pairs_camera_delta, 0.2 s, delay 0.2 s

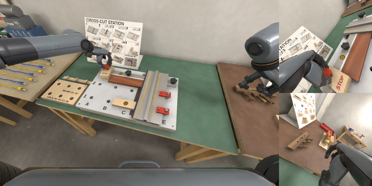R 468 -9 448, 0 61 79, 92 30 -24, 22, tips 17 20 108, 26 73 109, 6 44 75, -13 40 67. L -204 -171 664, 1 60 80, -68 58 -44, 21, tips 17 -26 124, 25 -65 125, 6 -62 124, -14 -43 56. Base. Head 0 53. Camera 547, 0 -60 -80

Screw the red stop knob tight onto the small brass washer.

R: position x=+0 y=-1 z=+1 rotation rx=-0.1 ry=+0.0 rz=+0.0 thumb thumb_x=+0 thumb_y=-1 thumb_z=+0 index index_x=+1 index_y=+0 index_z=-1 middle middle_x=+0 middle_y=+0 middle_z=+0 ring ring_x=+0 ring_y=+0 ring_z=-1 | L: position x=+0 y=+1 z=+2 rotation rx=-0.2 ry=+18.2 rz=+24.2 grip=-15 thumb thumb_x=+1 thumb_y=-14 thumb_z=-4 index index_x=-1 index_y=+8 index_z=-2 middle middle_x=+0 middle_y=+3 middle_z=-1 ring ring_x=+0 ring_y=+0 ring_z=+0 | base forward=+0 left=+0 turn_left=+0.0 | head pan=+0.1 tilt=+0.0
